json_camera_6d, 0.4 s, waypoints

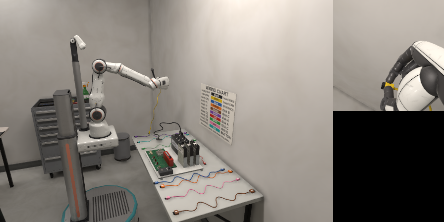R -66 -283 1879, -34 -16 93, 94 -11 33, 0, tips 22 52 155, 26 79 158, 9 64 89, -14 61 79, -31 59 72. Base. Camera 814, -1 -96 -29
{"arm": {"position": [-0.066, -0.283, 1.879], "rotation": [-0.047, -0.982, -0.185, 0.938, -0.107, 0.329], "gripper": 0.000, "thumb": [0.022, 0.052, 0.155], "index": [0.026, 0.079, 0.158], "middle": [0.009, 0.064, 0.089], "ring": [-0.014, 0.061, 0.079], "little": [-0.031, 0.059, 0.072]}, "base": [0.000, 0.000, 0.000]}

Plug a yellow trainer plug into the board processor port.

{"arm": {"position": [0.050, -0.304, 1.949], "rotation": [-0.046, -0.982, -0.185, 0.940, -0.105, 0.326], "gripper": 0.000, "thumb": [0.026, 0.067, 0.149], "index": [0.028, 0.065, 0.150], "middle": [0.009, 0.064, 0.089], "ring": [-0.014, 0.060, 0.080], "little": [-0.031, 0.059, 0.072]}, "base": [0.000, 0.000, 0.000]}
